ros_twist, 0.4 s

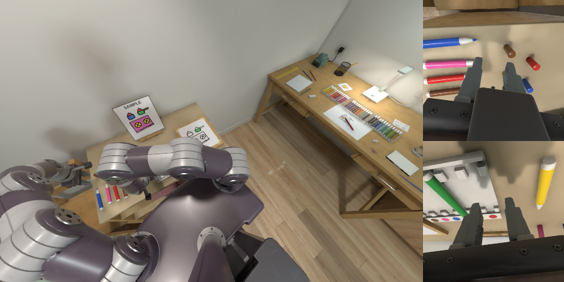R 389 72 64, 45 -21 -87, 22 97 -12, 35. L 563 335 113, 14 4 -99, 92 -37 12, 34. Base. Camera -9 -39 859, 36 -32 -87, -66 -75 0

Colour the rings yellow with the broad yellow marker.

right_twist: {linear: {x: 0.022, y: 0.163, z: -0.012}, angular: {x: 0.31, y: 0.43, z: 0.20}}
right_gripper: {position: 0.035}
left_twist: {linear: {x: 0.000, y: 0.000, z: 0.000}, angular: {x: 0.00, y: 0.00, z: 0.00}}
left_gripper: {position: 0.034}
cmd_vel: {linear: {x: 0.000, y: 0.000}, angular: {z: 0.000}}
